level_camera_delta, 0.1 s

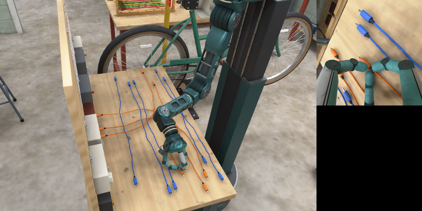R 134 930 652, 24 84 -49, -37 54 75, 12, tips 0 -14 136, 13 8 136, -13 7 137. Base. Camera 938, 3 66 75, 100 -5 0

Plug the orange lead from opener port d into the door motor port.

R500502500500500500492t500504500i496498500m505497500 B500500500
